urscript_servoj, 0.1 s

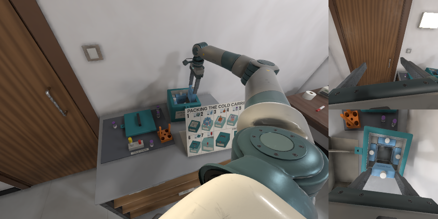R joints 72 72 -70 69 -96 89 -63, 568 -690 1049, 0 0 -100, 86 -51 0, 87. L joints 40 76 36 120 -80 89 29, 437 471 1554, 89 -36 -28, -32 -93 20, 128. Torso joints 839. Base. Head -40 44. Camera 117 -54 1568, 55 -46 -70, -64 -77 0
servoj([1.2498, 1.2516, -1.2287, 1.2065, -1.6741, 1.5618, -1.0937]) # right
rq_move(81) # right
servoj([0.6914, 1.3292, 0.6263, 2.1008, -1.3881, 1.5546, 0.4976]) # left
rq_move(0) # left
set_torso([0.839])
set_base([0.000, 0.000, 0.0000])
set_head([-0.6938, 0.7681])

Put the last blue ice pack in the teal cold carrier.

servoj([1.1854, 1.2382, -1.2576, 1.1815, -1.6628, 1.4668, -1.1034]) # right
rq_move(101) # right
servoj([0.6921, 1.3301, 0.6263, 2.1002, -1.3875, 1.5545, 0.4978]) # left
set_base([0.000, 0.000, 0.0004])
